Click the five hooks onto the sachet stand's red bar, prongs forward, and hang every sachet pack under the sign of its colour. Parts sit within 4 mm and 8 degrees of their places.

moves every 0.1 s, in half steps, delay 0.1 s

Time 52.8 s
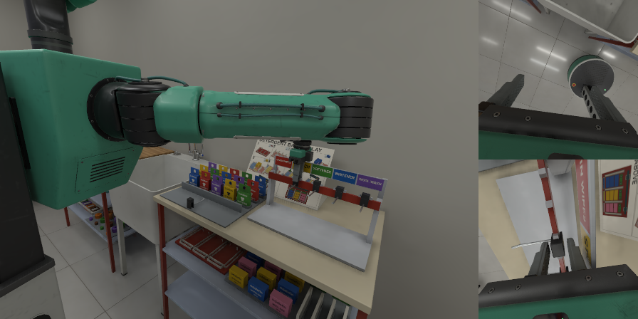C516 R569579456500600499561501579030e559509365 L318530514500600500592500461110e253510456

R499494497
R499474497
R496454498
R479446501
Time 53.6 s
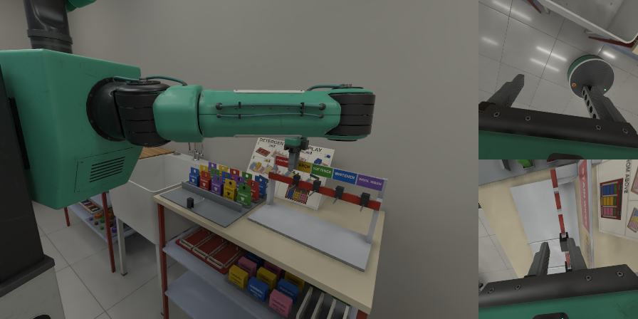C516 R561568457500600499561501579030e559506365 L318530514500600500592500461110e253510456

R384498519
R386504515
R387516509500498500500
R388526503
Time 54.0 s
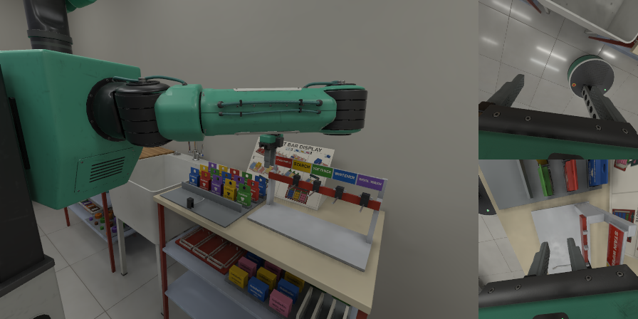C516 R537568462501600499560500580030e559505372 L318530514500600500592500461110e253510456

R390534499
R392538496501498503500e492506554
R392540496e488504562
R393540494e486508567
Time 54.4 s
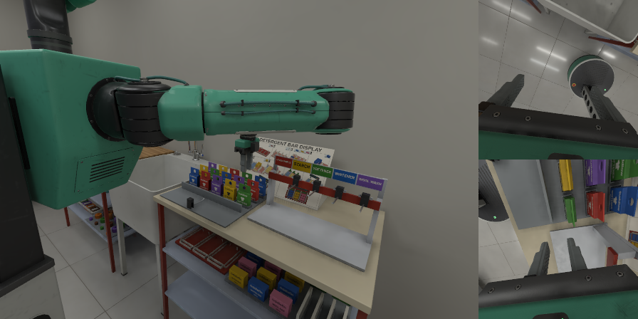C516 R514575462501600499559500581030e558506382 L318530514500600500592500461110e253510456

R395542495e483514572
R394540497
R394542497502498501500
R395544498
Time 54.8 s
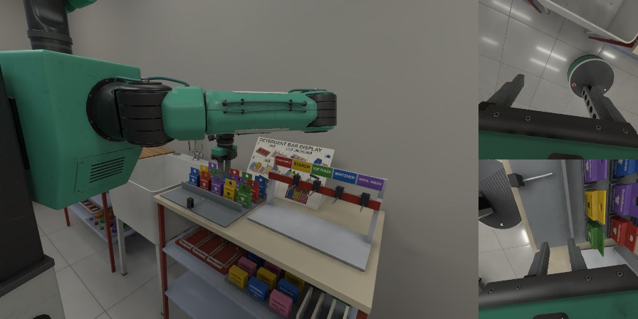C516 R491584462500600499559500581030e554508397 L318530514500600500592500461110e253510457

R395550498
R403556500
R411560501e451540582
R430550500e458534564
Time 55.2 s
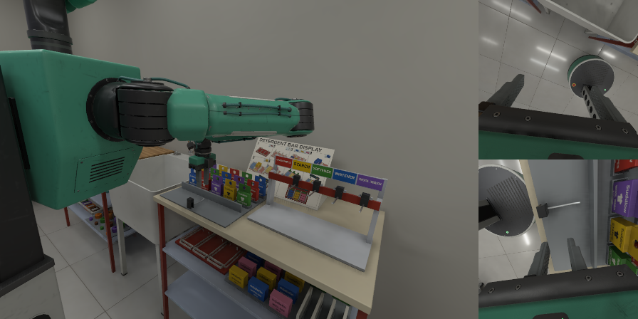C516 R470594462500600500558500582030e546515415 L318530514500600500592500461110e253510456

R454534501e469522543
R479516498e485510519
R495504497e495506506
hold
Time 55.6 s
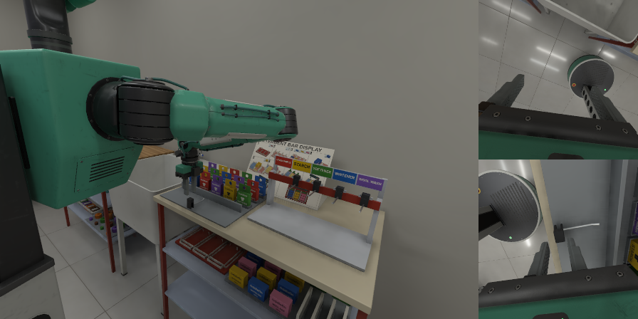C516 R459602463500600500558500582030e539520425 L318530515500600500592500461110e253510456

hold
R501498498
hold
hold
R504500497
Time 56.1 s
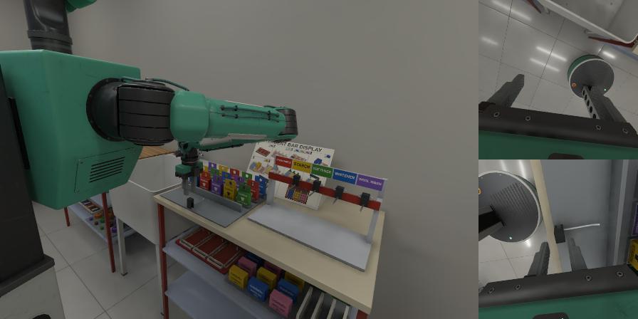C516 R459602463500600500558500582030e539520425 L318530514500600500592500461110e253510456

hold
hold
hold
R500514500
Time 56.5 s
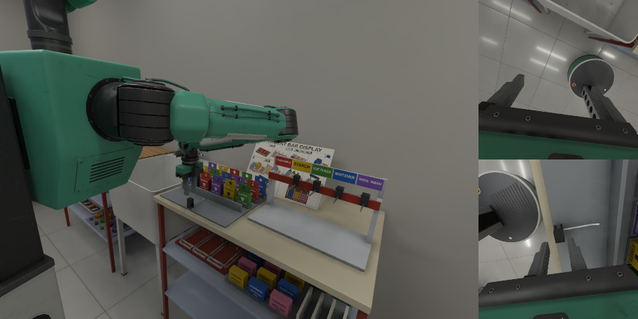C516 R459602463500600500558500582030e539521424 L318530514500600500592500461110e253510456

R499532502
R502538501
R503534499
R501532498
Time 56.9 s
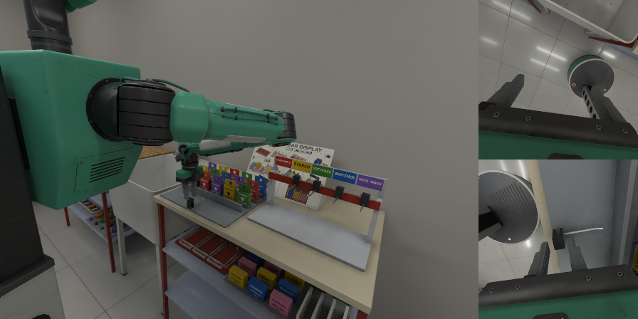C516 R459609463500600500558500582030e539524425 L318530515500600500592500461110e253510456

R499528497
R501516498
hold
hold
